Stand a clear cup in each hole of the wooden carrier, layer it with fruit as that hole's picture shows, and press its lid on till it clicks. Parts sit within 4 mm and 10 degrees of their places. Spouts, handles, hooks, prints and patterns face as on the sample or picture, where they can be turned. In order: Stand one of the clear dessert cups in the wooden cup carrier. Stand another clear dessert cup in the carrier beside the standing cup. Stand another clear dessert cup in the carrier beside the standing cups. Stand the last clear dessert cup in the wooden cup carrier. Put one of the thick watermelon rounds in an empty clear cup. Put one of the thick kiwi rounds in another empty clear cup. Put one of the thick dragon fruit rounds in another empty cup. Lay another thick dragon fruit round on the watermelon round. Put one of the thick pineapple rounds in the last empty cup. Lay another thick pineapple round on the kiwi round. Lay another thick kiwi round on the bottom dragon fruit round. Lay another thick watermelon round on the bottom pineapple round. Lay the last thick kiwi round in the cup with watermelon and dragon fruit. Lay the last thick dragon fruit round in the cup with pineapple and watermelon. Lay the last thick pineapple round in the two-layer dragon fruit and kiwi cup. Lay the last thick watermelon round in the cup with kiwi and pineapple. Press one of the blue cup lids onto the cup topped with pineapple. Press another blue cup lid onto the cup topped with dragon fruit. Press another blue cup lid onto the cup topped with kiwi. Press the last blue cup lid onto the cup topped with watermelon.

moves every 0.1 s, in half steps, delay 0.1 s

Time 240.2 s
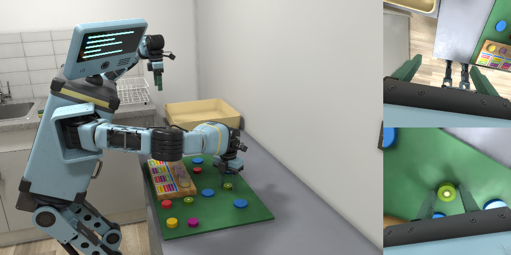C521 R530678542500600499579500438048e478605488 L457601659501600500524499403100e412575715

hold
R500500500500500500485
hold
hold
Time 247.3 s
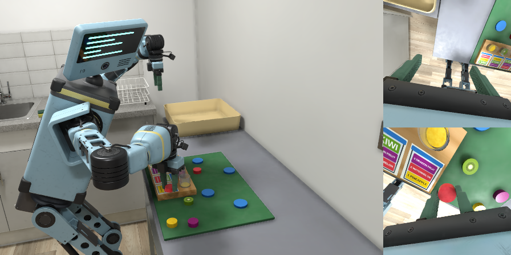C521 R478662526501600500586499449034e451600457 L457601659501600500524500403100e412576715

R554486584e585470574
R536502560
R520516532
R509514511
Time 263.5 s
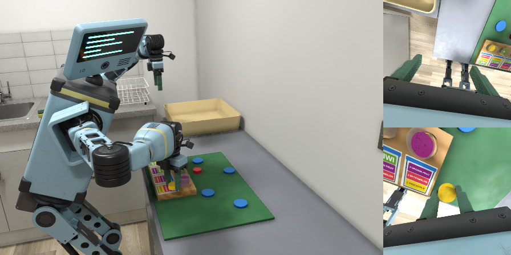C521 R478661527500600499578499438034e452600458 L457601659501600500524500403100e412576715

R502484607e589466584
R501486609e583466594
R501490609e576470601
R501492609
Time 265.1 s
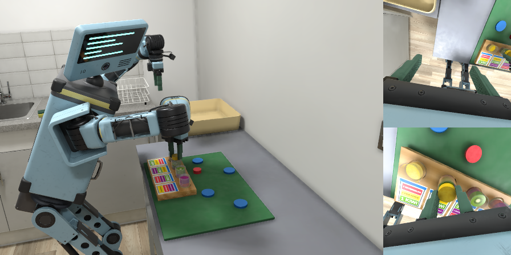C521 R478663580500600500578500438040e483592504 L457601659501600500524499403100e412576715

hold
hold
R502498499
R509492499
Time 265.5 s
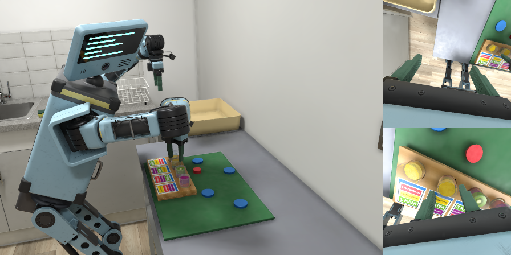C521 R478663580500600500578500438048e483592504 L457601659501600500524499403100e412576715

R521484499
R546480498
R568482496
R581498495
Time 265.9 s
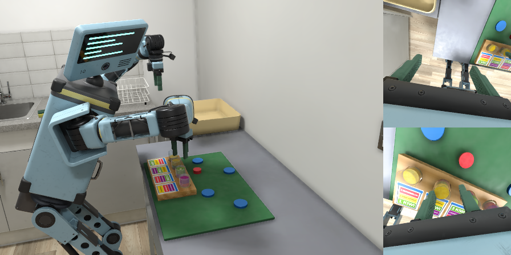C521 R487659580500600500578500438048e482592503 L457601659501600500524499403100e412576715

R580522496e504514507
R559550497
R534564498
R513560499
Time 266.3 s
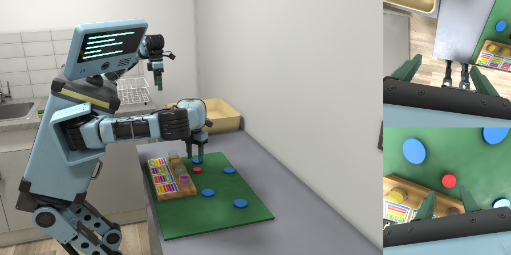C521 R500668579500600500578500438048e484597505 L457602659501600500524499403100e412576715

R505538501
R500518500
hold
hold
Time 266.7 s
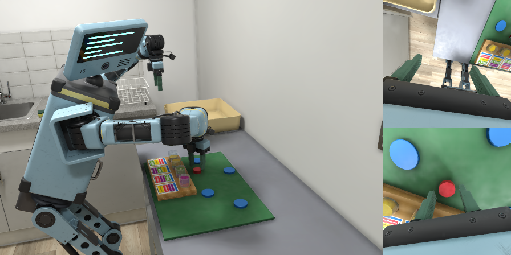C521 R501673579500600500578500438048e484600505 L457601659501600500524499403100e412576715

hold
R500512500
R500524500
R498526501
R501520502
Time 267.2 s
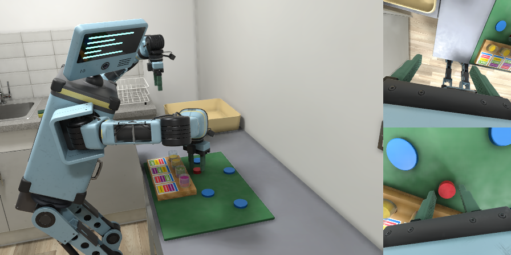C521 R501677579500600500578500438048e484602506 L457601659501600500524499403100e412576715

R501510502
hold
hold
R500500500500500500485
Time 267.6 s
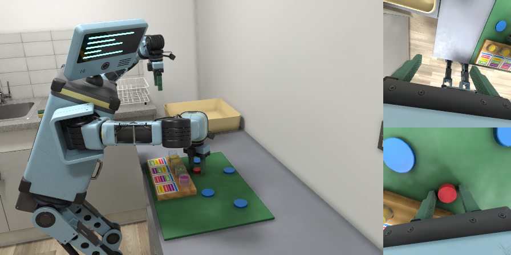C521 R501679579500600500578500438048e485603506 L457601659501600500524499403100e412576715

hold
hold
hold
R500494500
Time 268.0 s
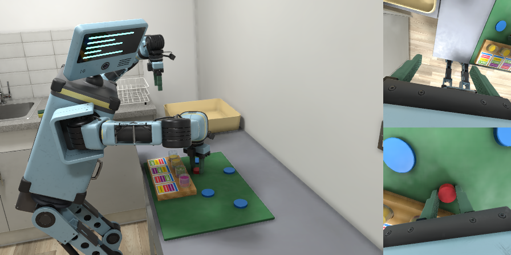C521 R501679579500600500578500438034e485603506 L457601659501600500524499403100e412576715

R498482501e499484498
R486464508e500474507
R470450523
R455444534
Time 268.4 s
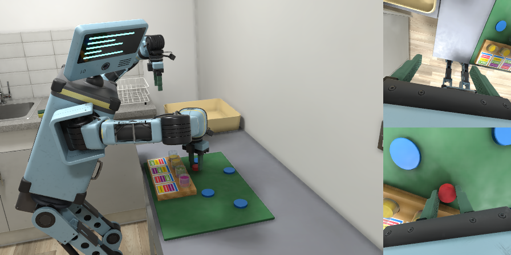C521 R498672581500600500578500438034e484598507 L457601659501600500524499403100e412576715

R444446543
R439452546
R434458550
R434468550e501472551
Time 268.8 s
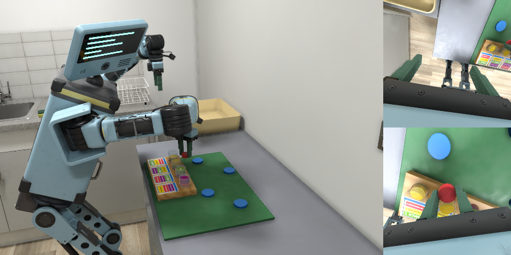C521 R485661591501600500578499438034e485593515 L457601659501600500524499403100e412576715

R435482551
R448498541
R470512523
R486518508
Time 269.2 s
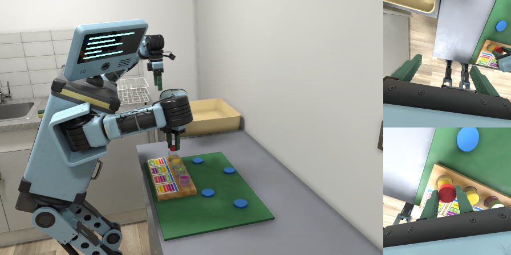C521 R474660600501600500578500438034e485590524 L457601659501600500524499403100e412576715

hold
hold
hold
R501506502
R504512502500500500514
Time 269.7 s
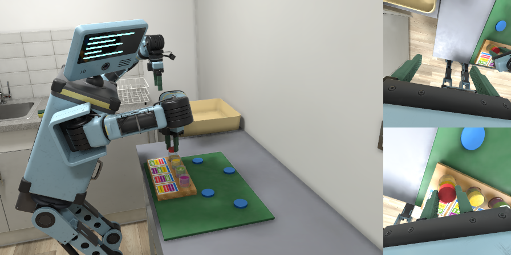C521 R474661600500600500578500438034e485591525 L457601659501600500524499403100e412576715

hold
hold
hold
R500498500500500500514
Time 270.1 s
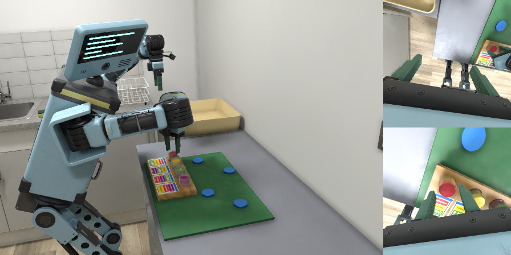C521 R474663600500600500578500438048e486592525 L457601659501600500524499403100e412576715

R507490500
R520482502
R547486509
R574496514e501506509
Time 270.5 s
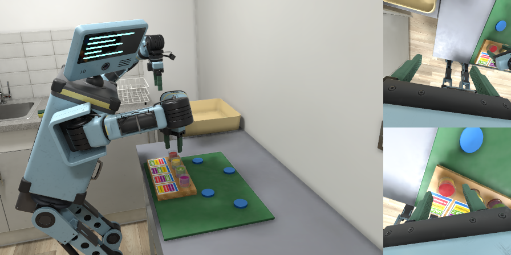C521 R477660600500600500578500438062e485592525 L457601659501600500524499403100e412576715

R589514516e502514515
R591530515e504524521
R576552512e504534518
R559562508
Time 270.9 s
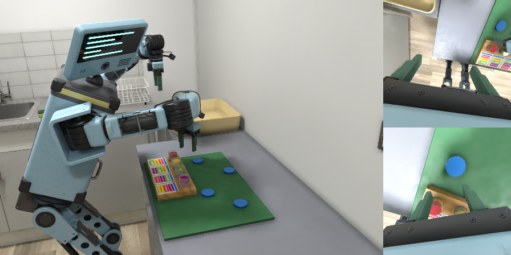C521 R496665604500600500578500438062e486597528 L457602659501600500524500403100e412576715

R533554504
R513538502
R503520501
hold
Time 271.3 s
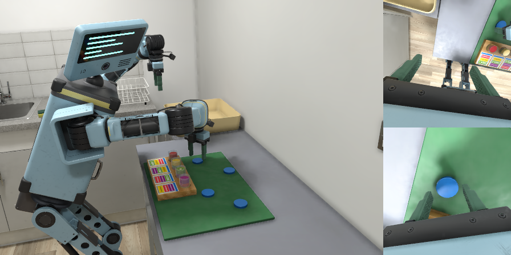C521 R502675604500600500578500438062e487602530 L457601659501600500524499403100e412576715

hold
hold
R500510500
R500518500
R500520500
